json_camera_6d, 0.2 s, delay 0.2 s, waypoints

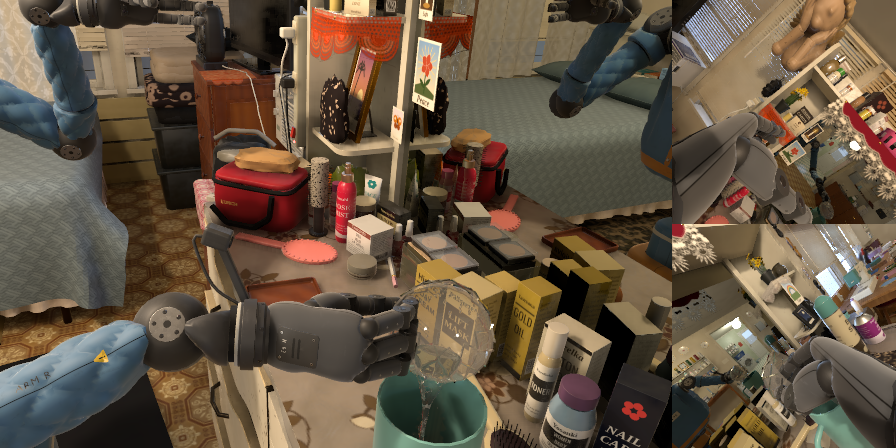R 62 86 543, 73 -13 67, 68 27 -68, 0, tips 17 41 122, 25 59 124, 6 54 123, -14 61 120. L -270 -376 894, 90 23 -37, -43 37 -82, 96, tips 17 13 122, 29 -106 124, 6 -107 125, -18 -107 121. Camera 1369, 4 -89 -45
{"right": {"position": [0.062, 0.086, 0.543], "rotation": [0.095, -0.953, -0.287, 0.680, 0.272, -0.680], "gripper": 0.000, "thumb": [0.017, 0.041, 0.122], "index": [0.025, 0.059, 0.124], "middle": [0.006, 0.054, 0.123], "ring": [-0.014, 0.061, 0.120]}, "left": {"position": [-0.270, -0.376, 0.894], "rotation": [0.050, -0.900, -0.434, -0.432, 0.372, -0.822], "gripper": 0.096, "thumb": [0.017, 0.013, 0.122], "index": [0.029, -0.106, 0.124], "middle": [0.006, -0.107, 0.125], "ring": [-0.018, -0.107, 0.121]}}

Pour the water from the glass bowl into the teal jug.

{"right": {"position": [0.058, 0.092, 0.528], "rotation": [-0.002, -0.846, -0.532, 0.722, 0.367, -0.586], "gripper": 0.000, "thumb": [0.020, 0.069, 0.107], "index": [0.023, 0.040, 0.115], "middle": [0.006, 0.044, 0.118], "ring": [-0.014, 0.060, 0.120]}, "left": {"position": [-0.271, -0.376, 0.894], "rotation": [0.049, -0.900, -0.433, -0.431, 0.372, -0.822], "gripper": 0.096, "thumb": [0.017, 0.013, 0.122], "index": [0.029, -0.106, 0.124], "middle": [0.006, -0.107, 0.125], "ring": [-0.018, -0.107, 0.121]}}
